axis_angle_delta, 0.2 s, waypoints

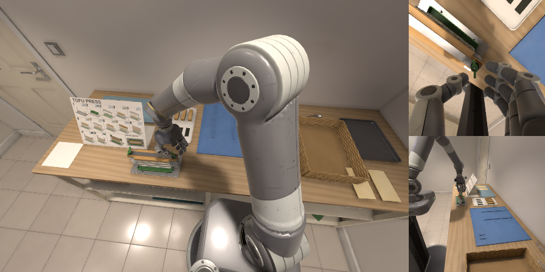R 372 390 200, 1 0 -100, 63 -78 0, 31, tips 0 -29 176, 30 25 177, 0 26 178, -30 28 178. Base. Head 10 55. Camera 12 170 872, 57 10 -82, 17 -99 0

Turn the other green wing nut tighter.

position: -2.8 -3.5 2.2; rotation: -0.60 0.75 -0.28 0.3; gripper: 6.8; thumb: 0.0 -1.9 0.0; index: 0.0 2.0 0.1; middle: 0.0 1.9 0.0; ring: 0.0 1.8 0.0
base: 0.0 0.0 0.0
